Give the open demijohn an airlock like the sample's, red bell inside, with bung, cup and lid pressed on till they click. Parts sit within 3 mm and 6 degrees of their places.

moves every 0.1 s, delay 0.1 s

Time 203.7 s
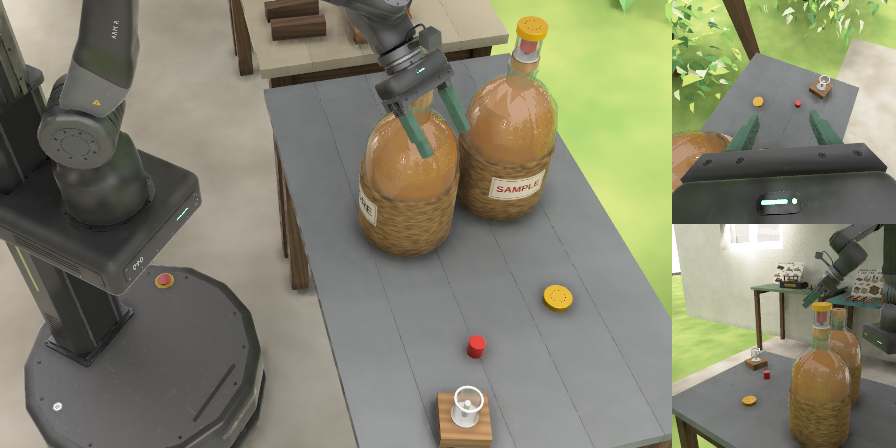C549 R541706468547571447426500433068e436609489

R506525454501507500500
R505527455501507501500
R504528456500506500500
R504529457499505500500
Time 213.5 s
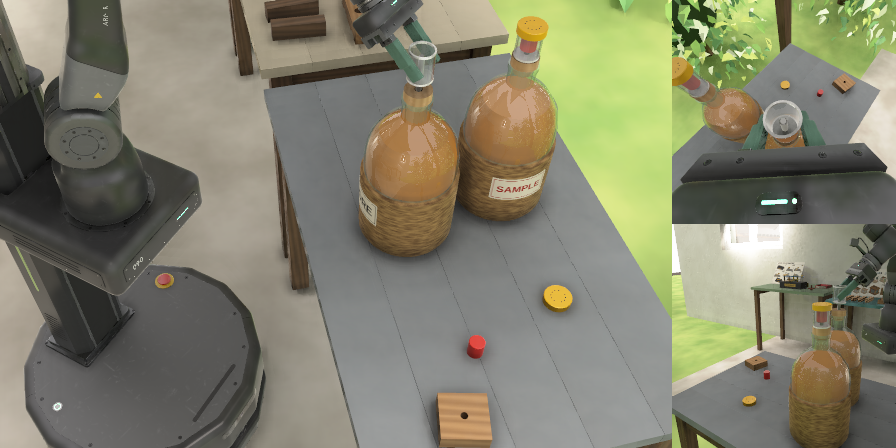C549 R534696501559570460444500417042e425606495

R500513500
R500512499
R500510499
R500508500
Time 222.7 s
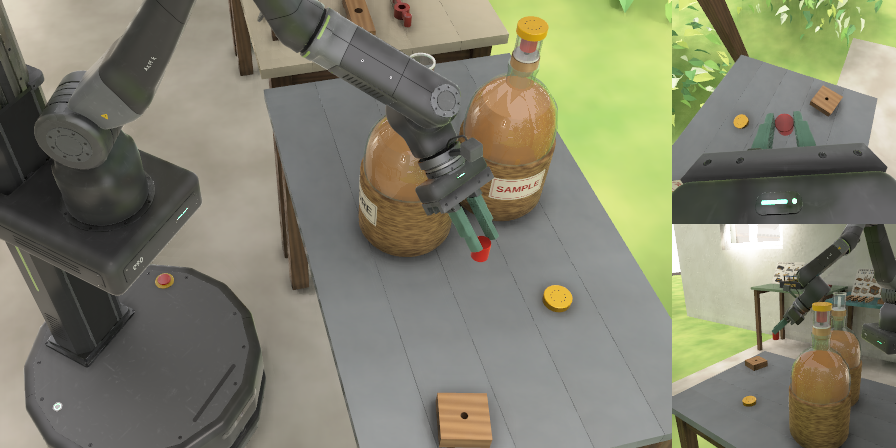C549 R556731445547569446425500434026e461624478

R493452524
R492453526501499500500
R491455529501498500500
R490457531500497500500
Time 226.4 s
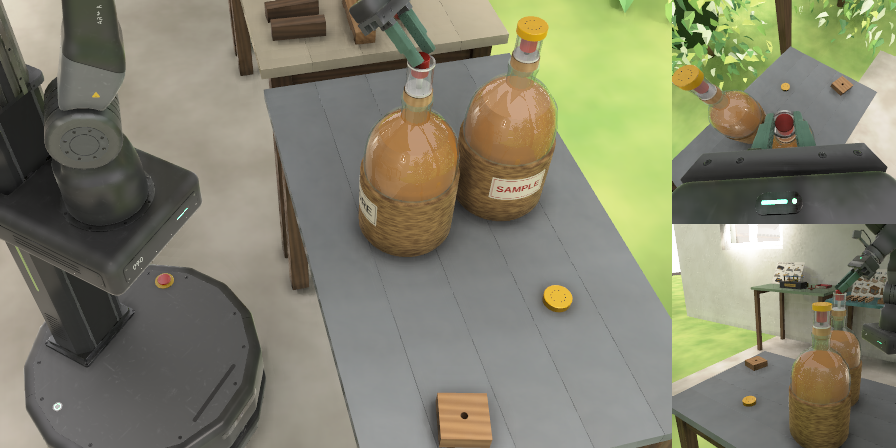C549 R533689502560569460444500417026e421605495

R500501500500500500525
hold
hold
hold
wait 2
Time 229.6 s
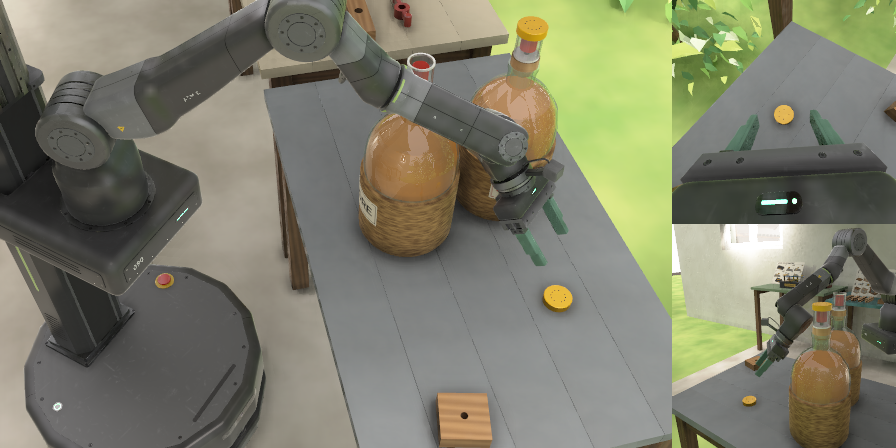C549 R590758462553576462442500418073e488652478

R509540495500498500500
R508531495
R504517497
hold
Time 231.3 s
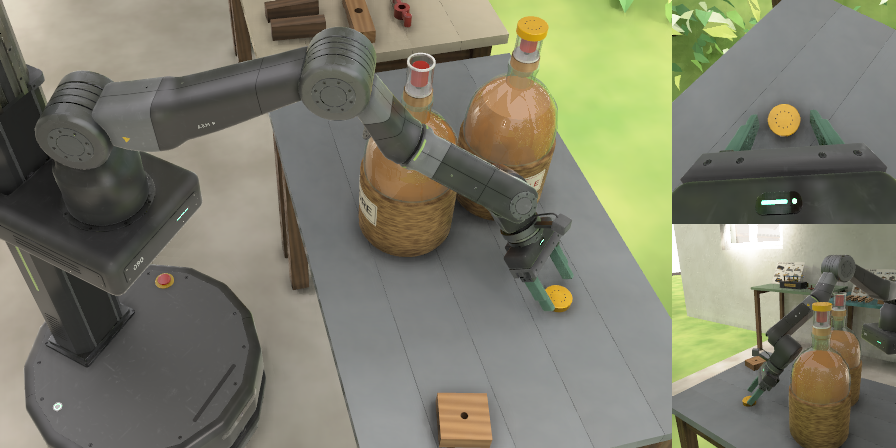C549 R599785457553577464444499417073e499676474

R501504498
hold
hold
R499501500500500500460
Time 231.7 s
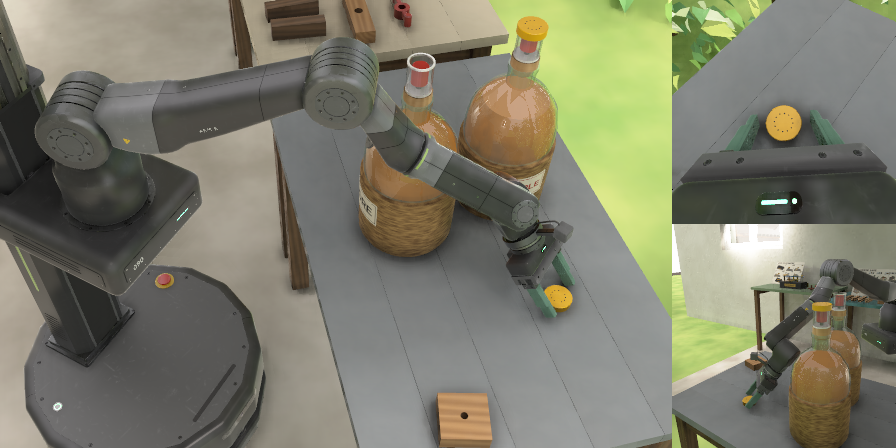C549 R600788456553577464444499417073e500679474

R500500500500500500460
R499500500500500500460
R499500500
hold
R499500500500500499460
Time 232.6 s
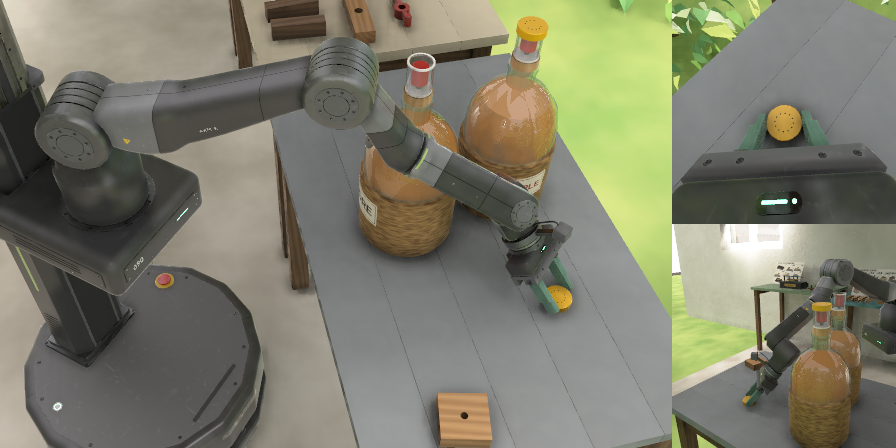C549 R600788456553576464444500417049e500679474

hold
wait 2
R499489501
R498477501
R497464502500501500500
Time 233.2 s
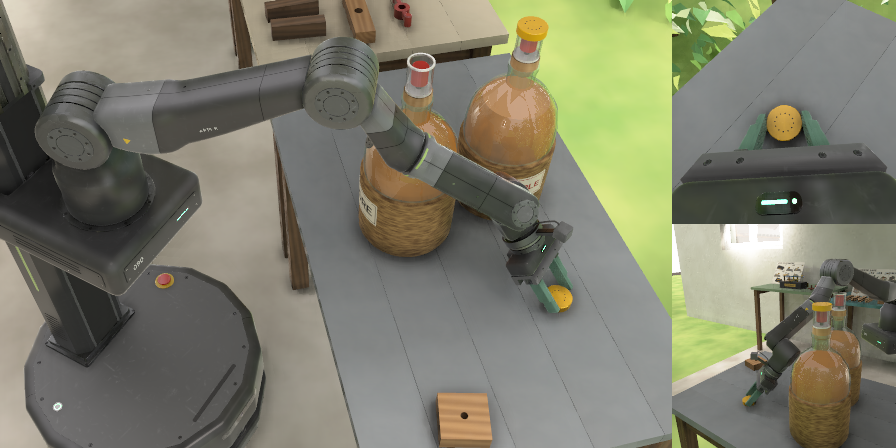C549 R600788456553576464444500417049e500678474

R495457504
R491451508500502500500
R486449509500504500500
R483448511500504500500
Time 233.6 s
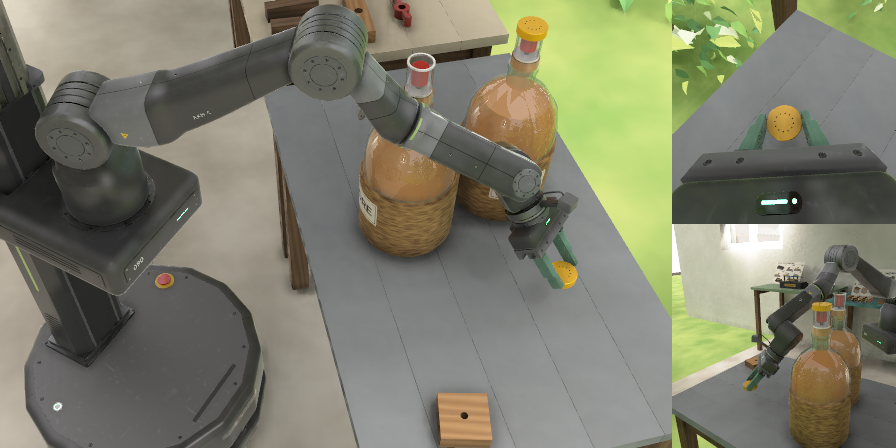C549 R598769458553576463443500418049e494664476

R482449512500504500500
R481450513500504501500
R480450513500504500500
R478451514500504500500
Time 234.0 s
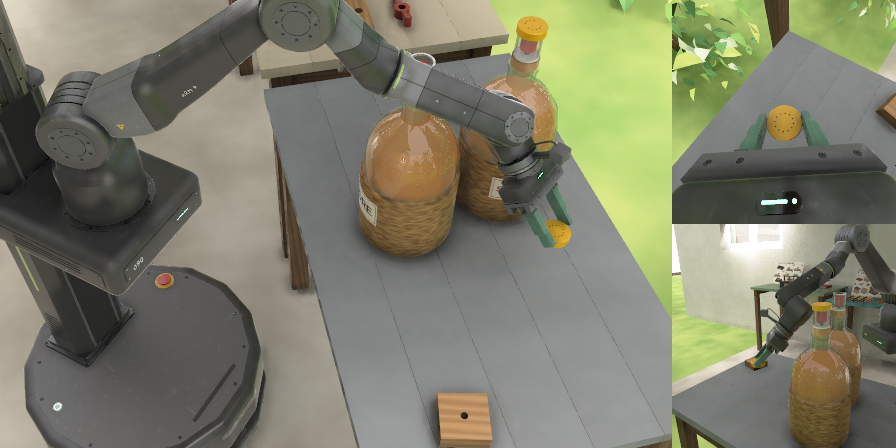C549 R590747463551576460438500421049e485647480

R477452514500503500500
R476452514500503500500
R475453515
R474454516499502500500
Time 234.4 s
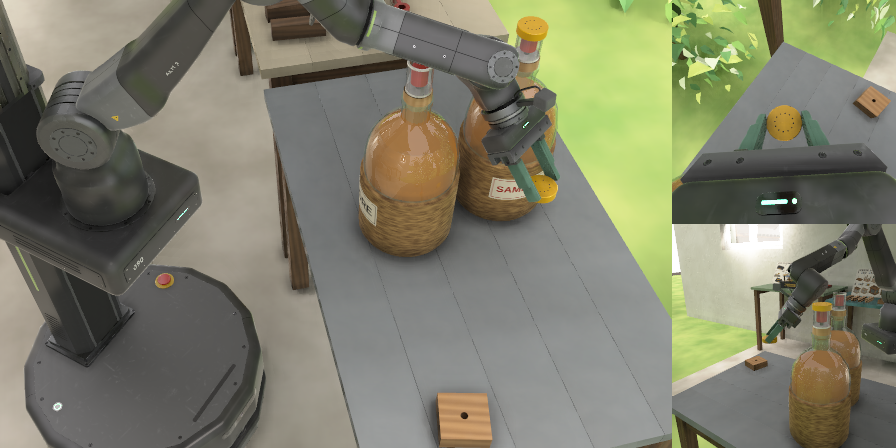C549 R581726469549576458435500424049e472633485

R472456517
R470457519
R468459519
R467462521500499500500
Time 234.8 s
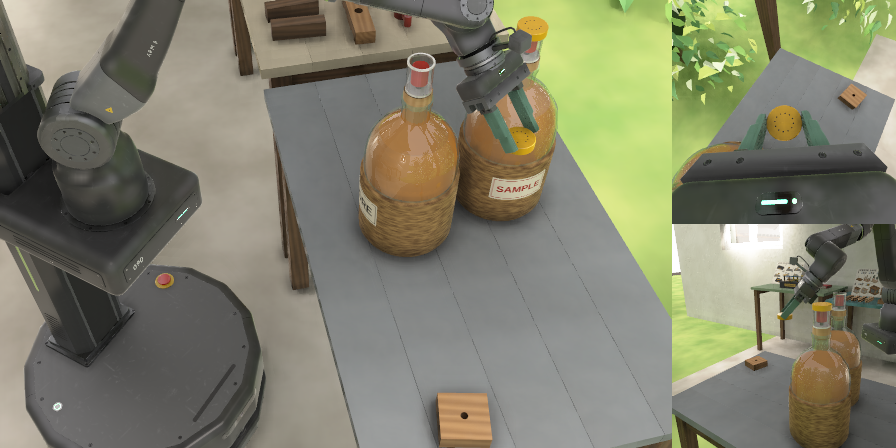C549 R569707477549575456433500425049e458621489

R466464522
R464467524500497500500
R462470526500496501500
R461474528501495501500
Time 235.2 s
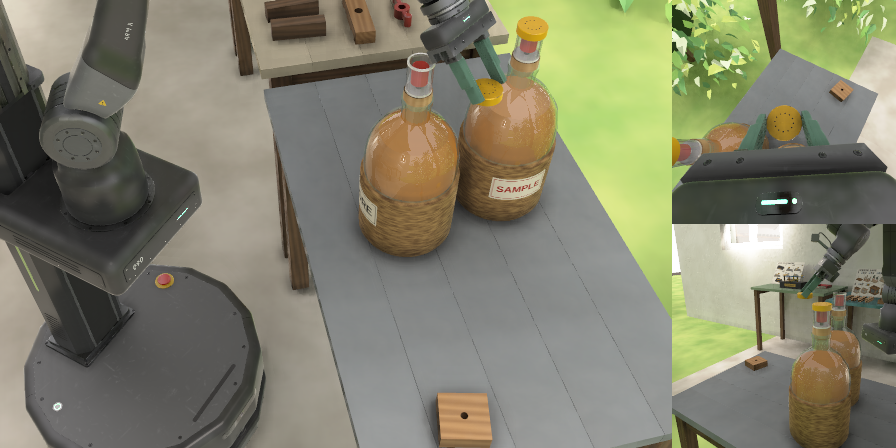C549 R555691486550575457435500424049e441611492

R461480529501495501500
R464492526501494501500
R470504522501495501500
R481514513501497501500
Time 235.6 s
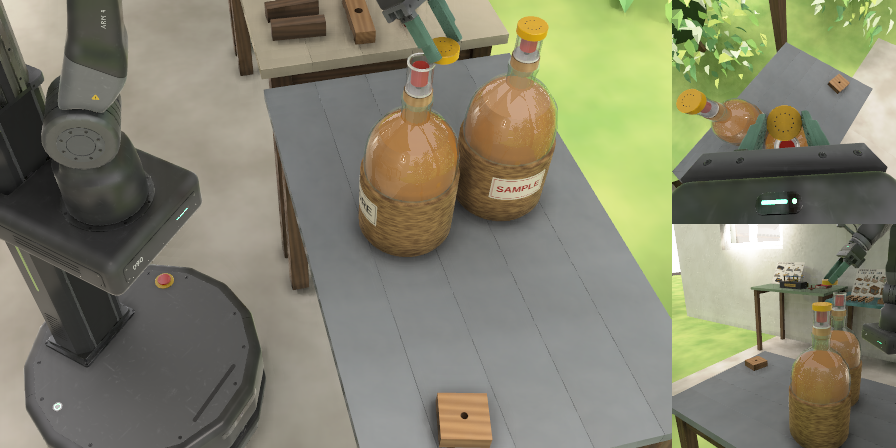C549 R538682498553576462442500419049e424606493

R491518506
R497513502500499500500
hold
hold
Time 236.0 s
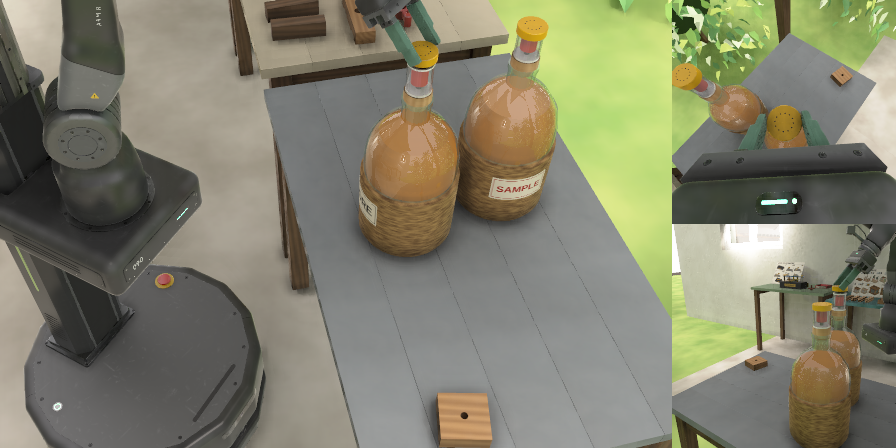C549 R533688502553577464444500417049e422605493

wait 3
R500501500
hold
hold
R500501499
hold
hold
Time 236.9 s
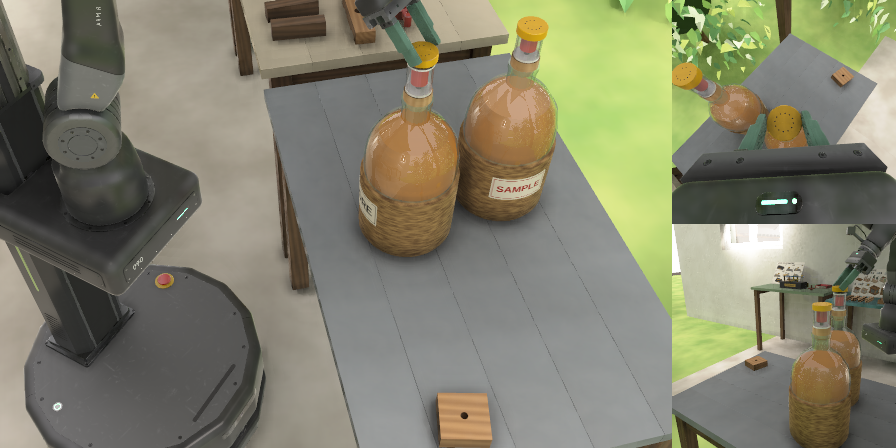C549 R533688502553576464444500417049e422605493

R500503500
R499506500
R499506500
R499505500
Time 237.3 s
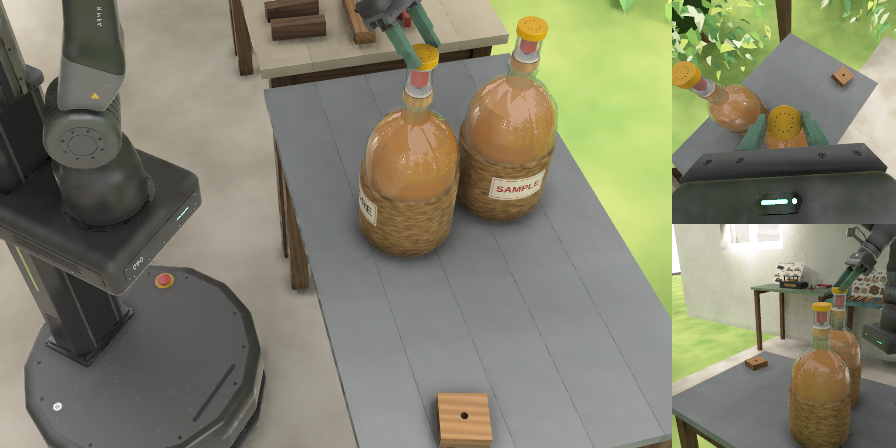C549 R533689502553576464444500417049e422605494

R500504500
R500503500
hold
hold
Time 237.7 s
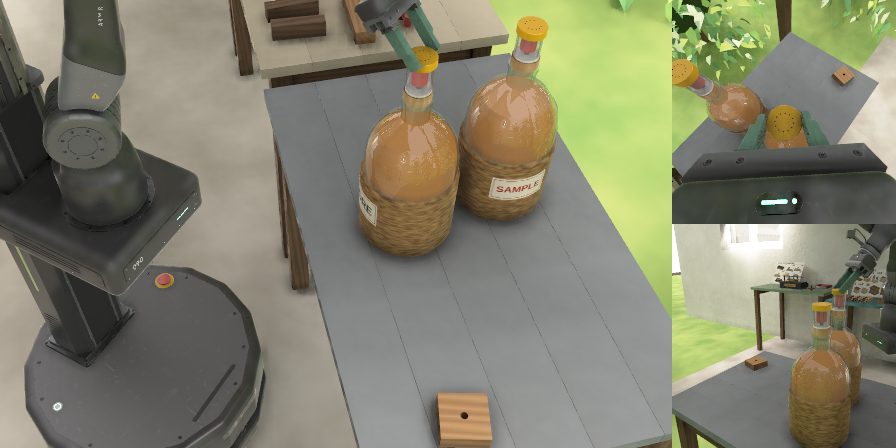C549 R533690502553576464444500417049e423605494

R499504500
R499506500
R500508499
R500508499
R500511499
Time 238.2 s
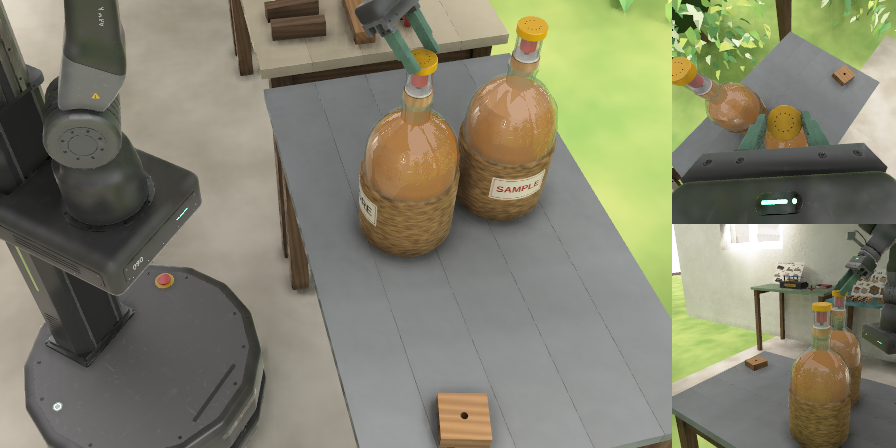C549 R533692502554576464444500417049e423605494

R501512499
R501513499
hold
hold
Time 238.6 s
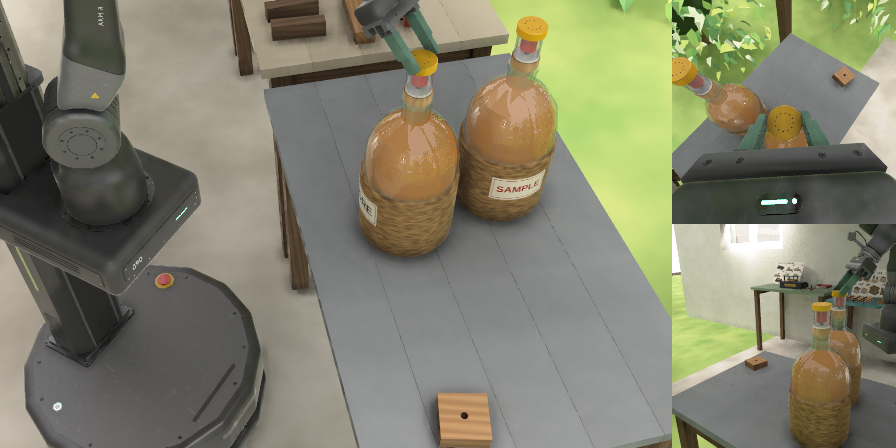C549 R533692502555575463444500417049e424605494

R500509499
R500506499501500502525
R500505499
hold
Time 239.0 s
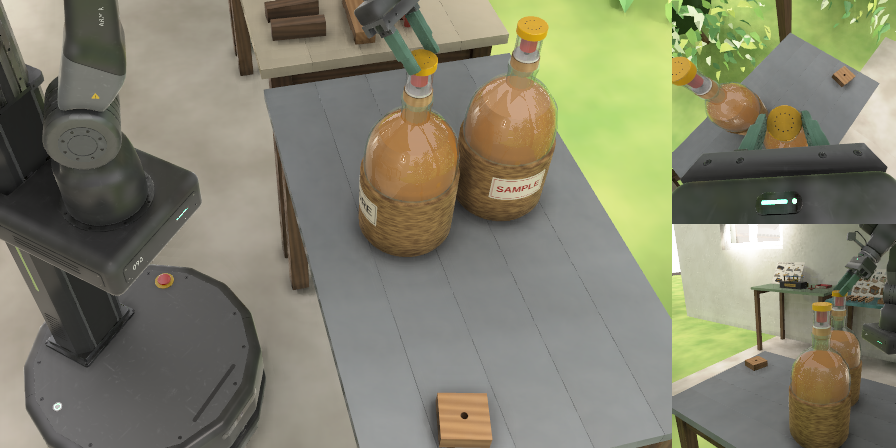C549 R533692502554576464444500417049e423605494

hold
hold
hold
hold
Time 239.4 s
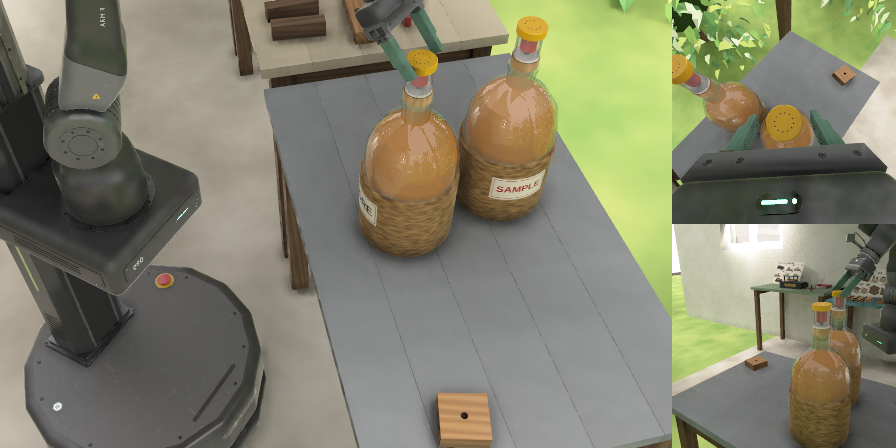C549 R534693502553576464444500417074e424606494

hold
R493493504
R486484509
R479476514
R476473515
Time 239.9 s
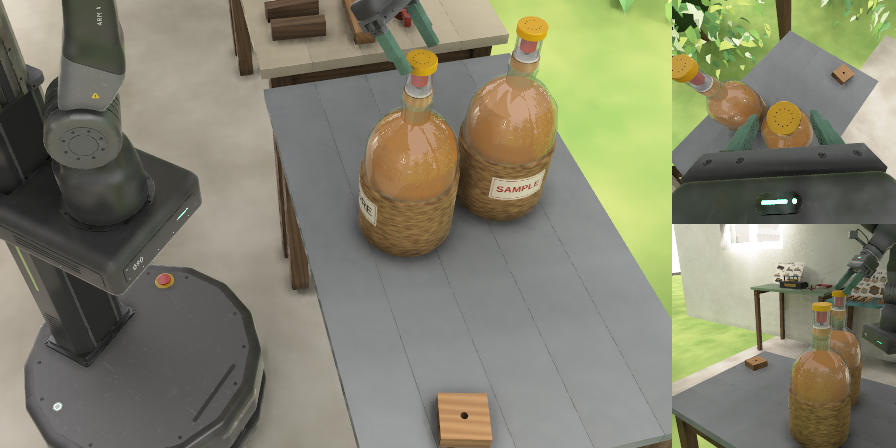C549 R531689504553577464444500417074e421605494

R476473515
R479476514
R487486509
hold
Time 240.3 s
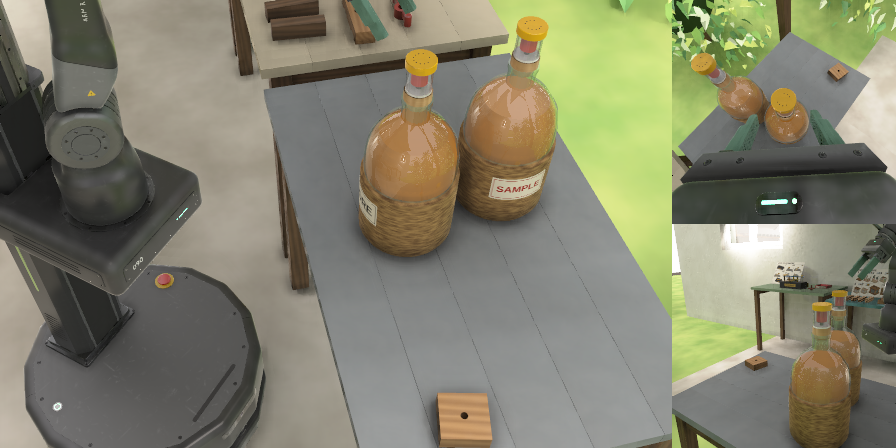C549 R521678510554576464444500417074e410603493

R500501499
R500501499
hold
hold
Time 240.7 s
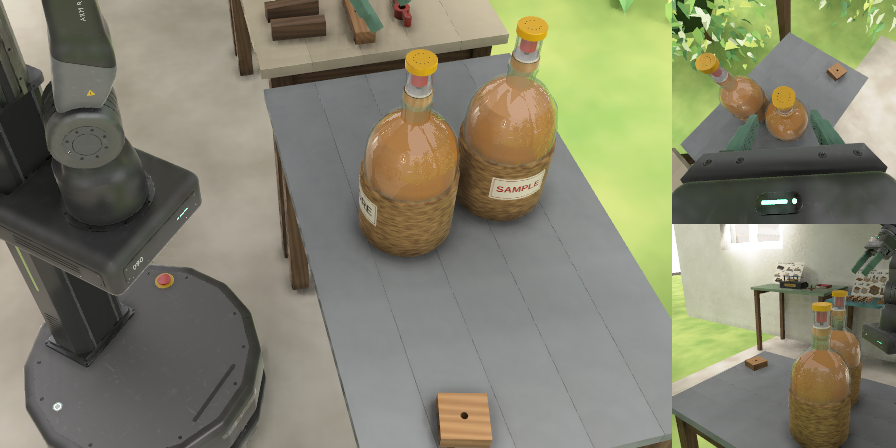C549 R520676511553577464444500417074e409603492

hold
hold
hold
hold
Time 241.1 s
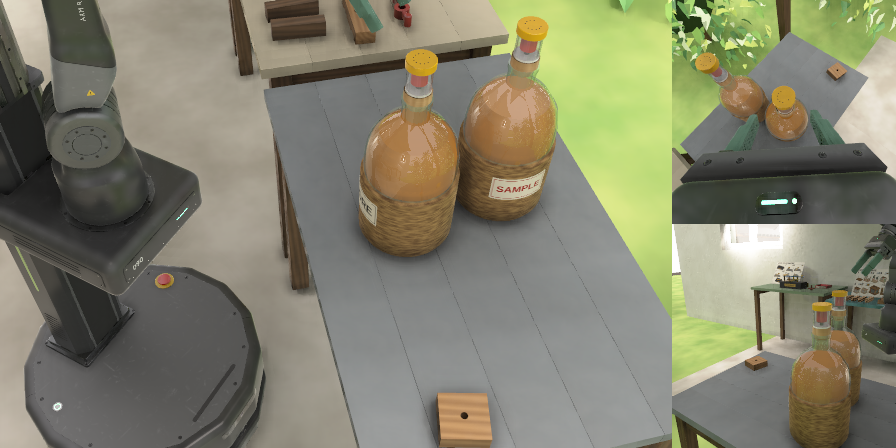C549 R520677511553577464444500417074e409603492

hold
hold
hold
hold
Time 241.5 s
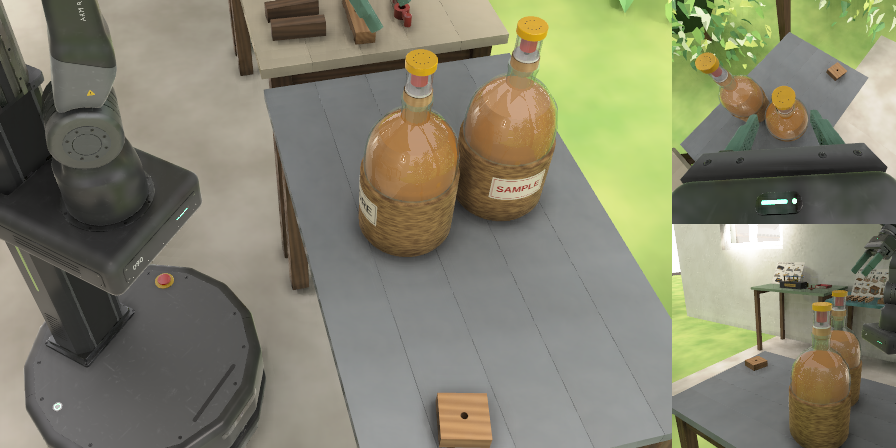C549 R520677511553577464444500417074e409603492

done
